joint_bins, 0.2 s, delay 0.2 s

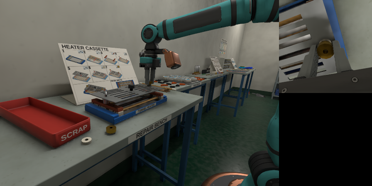R joints -39 -4 106 0 78 -163, 490 341 96, 0 0 -100, 37 -93 0, 27. Camera -136 673 217, 89 -39 -25, -40 -92 3

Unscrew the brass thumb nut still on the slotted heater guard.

128 128 128 128 128 203 97
